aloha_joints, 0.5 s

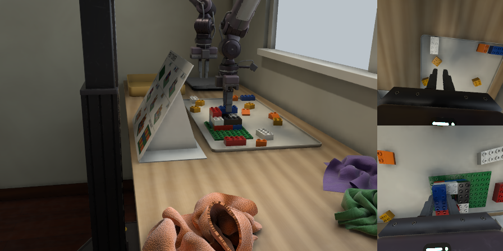R joints 75 -2 -128 87 -52 -13 1, 323 26 71, 0 -1 -100, -3 -100 1, 30. L joints 80 78 -123 115 -51 -19 -149, 302 349 136, 0 0 -100, 100 0 0, 13. Torso joints 868. Base. Camera -33 -1217 394, 16 94 -29, 99 -17 1
[1.399, 1.366, -2.152, 2.012, -0.885, -0.329, -2.598, 0.12, 1.310, -0.039, -2.233, 1.511, -0.914, -0.226, 0.023, 0.28, 0.868, 0.000, 0.000, 0.000]

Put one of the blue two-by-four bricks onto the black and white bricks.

[1.401, 1.371, -2.152, 2.019, -0.887, -0.333, -2.597, 0.12, 1.316, -0.031, -2.228, 1.530, -0.918, -0.231, 0.031, 0.00, 0.868, 0.000, 0.000, 0.000]
